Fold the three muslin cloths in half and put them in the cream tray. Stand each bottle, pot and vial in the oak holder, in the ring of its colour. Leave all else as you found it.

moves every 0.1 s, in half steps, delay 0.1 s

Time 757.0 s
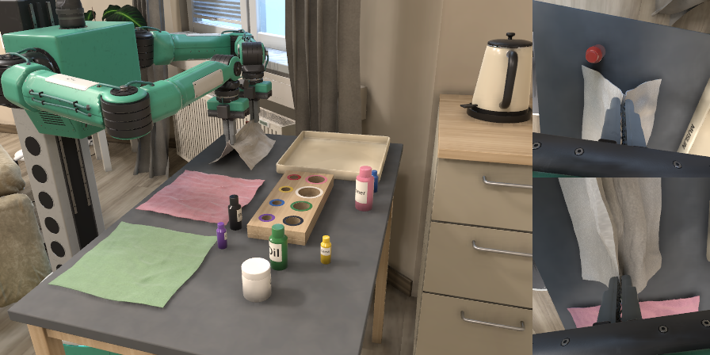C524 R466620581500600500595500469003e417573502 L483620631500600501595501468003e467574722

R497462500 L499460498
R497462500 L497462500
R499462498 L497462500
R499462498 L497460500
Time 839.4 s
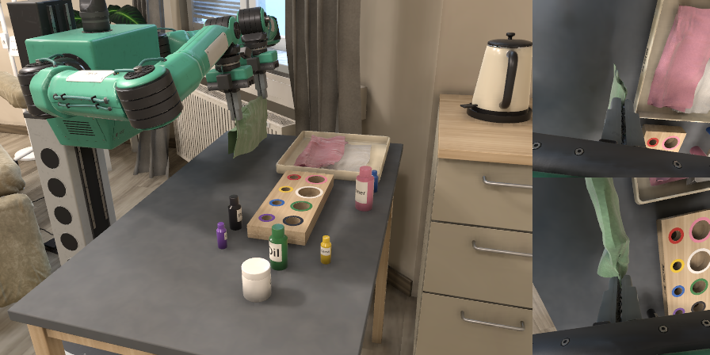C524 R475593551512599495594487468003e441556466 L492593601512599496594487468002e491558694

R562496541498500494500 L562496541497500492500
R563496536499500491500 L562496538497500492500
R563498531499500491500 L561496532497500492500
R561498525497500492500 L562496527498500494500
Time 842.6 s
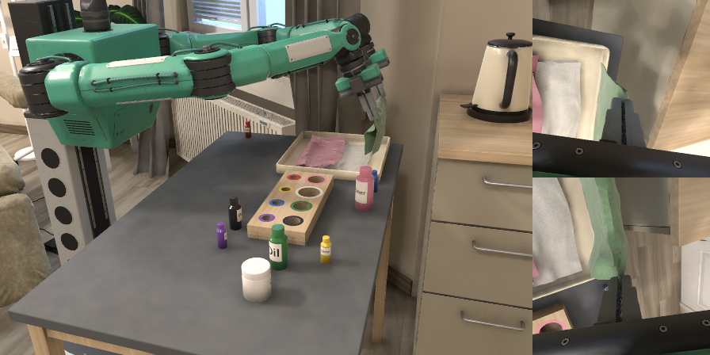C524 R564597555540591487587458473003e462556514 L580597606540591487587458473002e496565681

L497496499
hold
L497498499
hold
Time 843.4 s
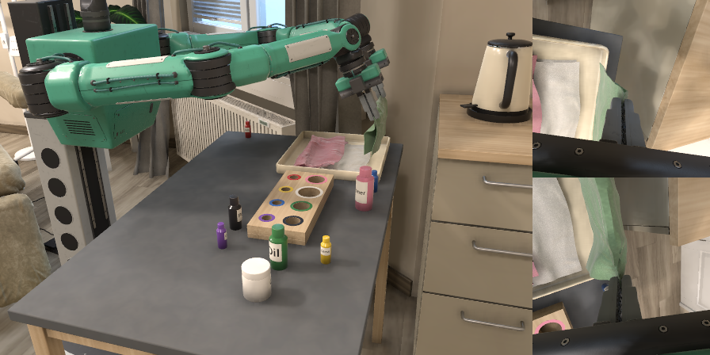C524 R564597555540591487587458473003e462556513 L580597606540591487586458473002e496565681

L497498499
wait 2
L497498499
R497500499 L497500499502500499500
R499504498 L498504501
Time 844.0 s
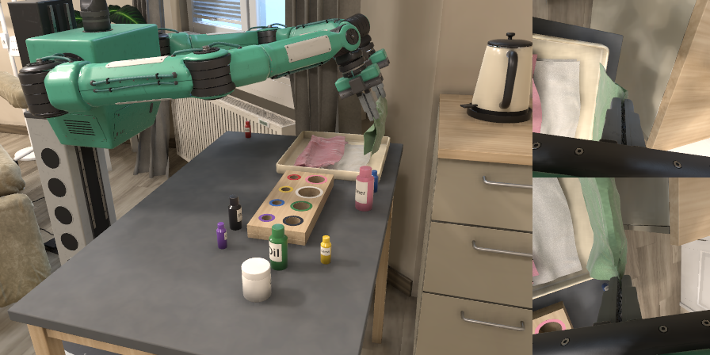C524 R564597554540591487586458473003e462556513 L580597606540591487586458473002e496565681

R500508500 L500506500
R498512501 L500510500
R498514501501500497500 L498514501
R497516499 L498518501
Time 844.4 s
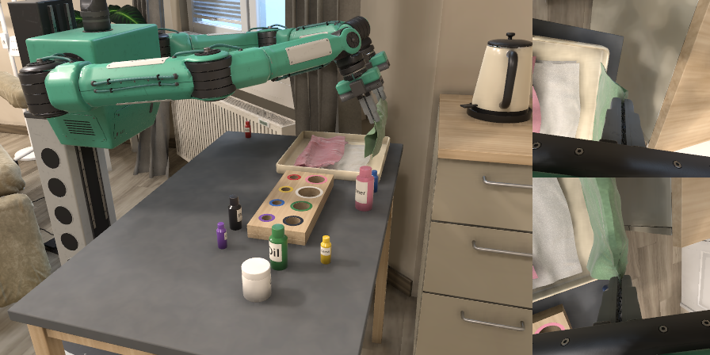C524 R565600555540591487586458473003e463557514 L581600606540591487586458473002e496566681

R497518499 L497518499
R497520499 L497518499
R496522500 L496520500
R491520501 L491520501e502502499
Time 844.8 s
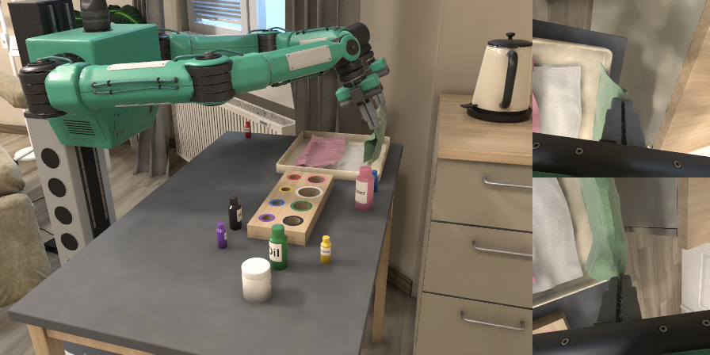C524 R565604555541590487586457472003e463559513 L581604606541590487586457473002e496568681

R488520500 L489520502e499504503
R487518501 L487516501
R485516502 L485516502
R483514504 L484514505
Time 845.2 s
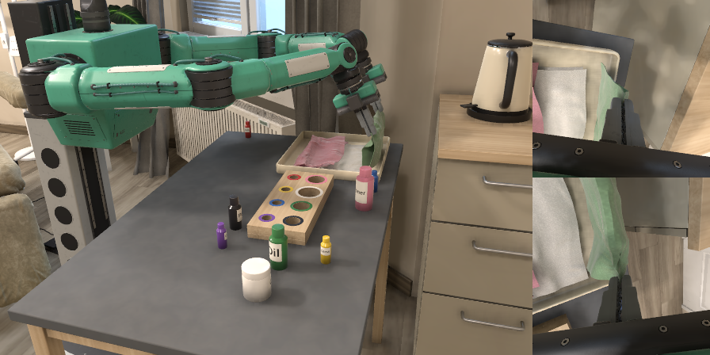C524 R563609556541590487586457472003e462561511 L579609607541590487586457473002e496570683

R481512503 L482512505
R479512504 L479510504
R477512505 L479510504
R479510504 L480510506
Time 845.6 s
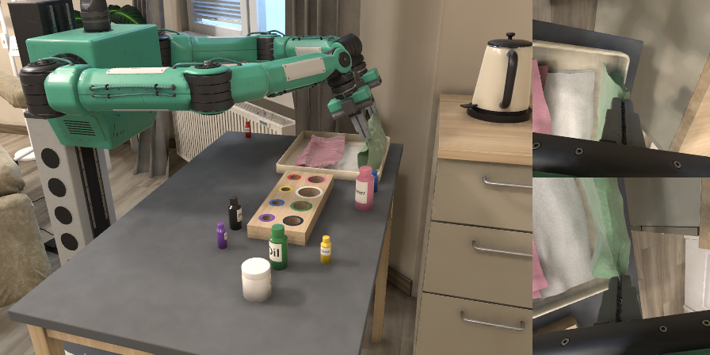C524 R559612557541590487586457472003e462563508 L575612608541590487586457473002e494571686

R479510504 L480512506
R479512504 L480512506
R479512504 L480512506
R481512503 L480510506
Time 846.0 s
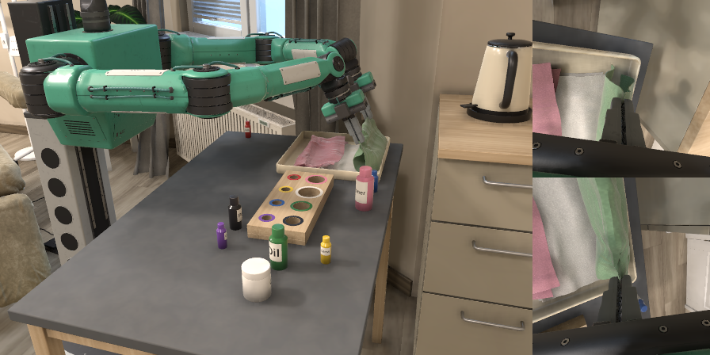C524 R556615558541590487586457472003e461564506 L572615609541590487586457473002e493573689

R481512503 L481512503
R480514506 L481512503
R482514505 L482512505
R482512505 L483512506
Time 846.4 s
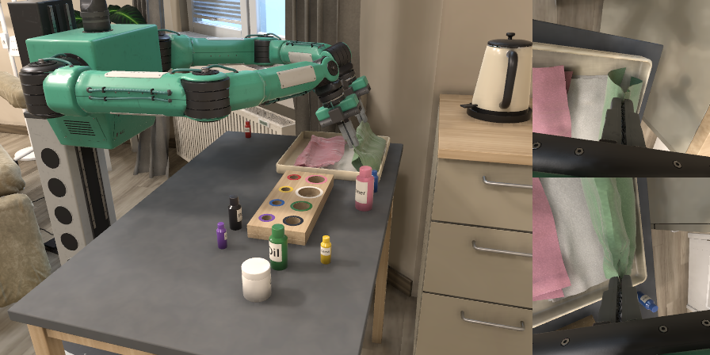C524 R552618559541590487586457472003e461565503 L568618610541590487586457473002e491574692

R481512503 L482512505
R479512504 L481512503
R481514503 L482512505
R482512505 L480512506
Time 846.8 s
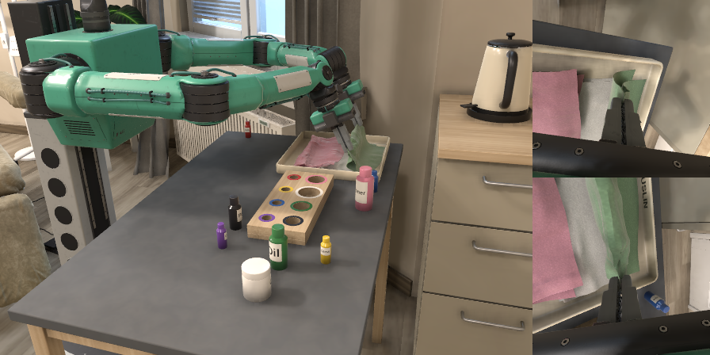C524 R548621560541590487586457472003e460567501 L565621611541590487586457473002e490576695

R482512505 L482512505
R482512505 L482512505
R481514503 L482514505
R481514503 L482514505
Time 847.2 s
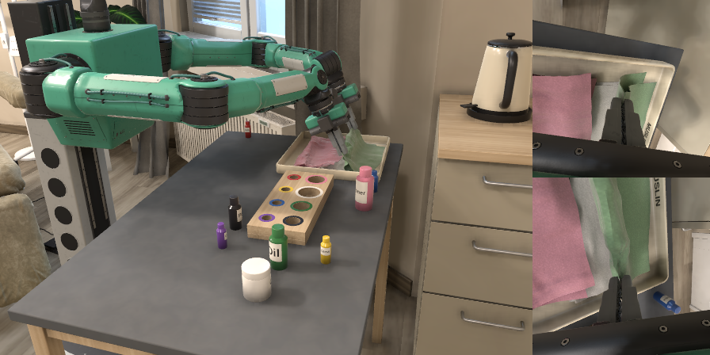C524 R545624561541590487586457472003e460568500 L561624613541590487586457473002e488577697

R481514503 L482512505
R482512505 L482510505
R482512505 L481512503
R483510504 L482512505
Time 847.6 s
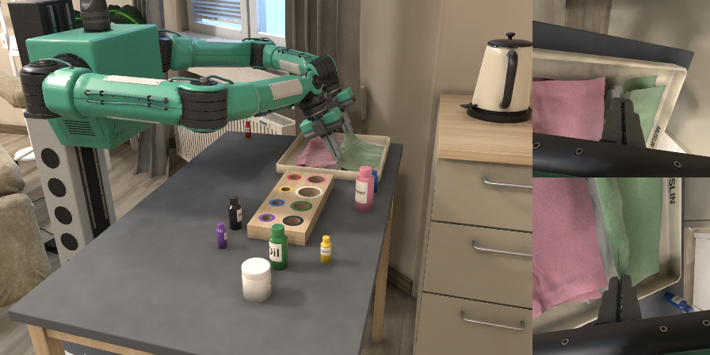C524 R542628563541590487586457472003e459570499 L558628614541590487586457473002e487578700

R485510502 L484510505
R487506501 L488506503
R488504503 L489504502e500498500
R491502501 Le502494499
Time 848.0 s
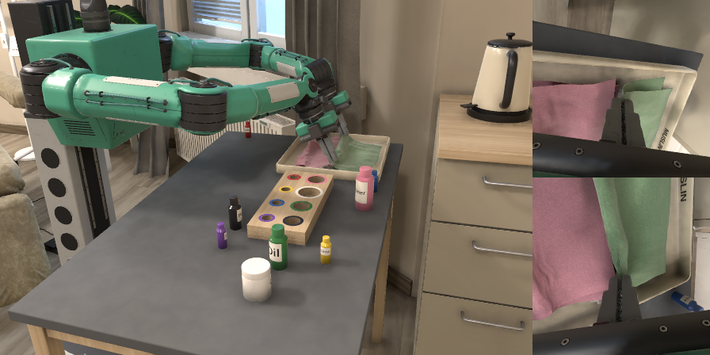C524 R539630563541590487586457472003e459571498 L555630615541590487586457473002e485579702

R493502500 L494498499
hold
L497498499
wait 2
L497498499500500500510
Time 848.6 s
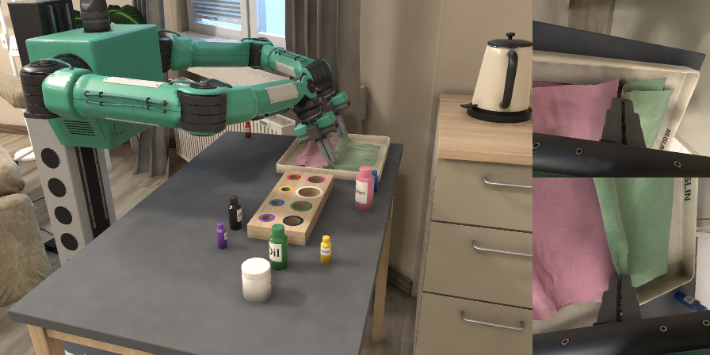C524 R538631564541590487586457472003e459571498 L554630615541591487586457473002e485578702

R497498499501500502507 L496500500500500500507
R493498500 L493500500
R491498501500498500513 L492498498500500500506
R489498502500498500500 L490498499
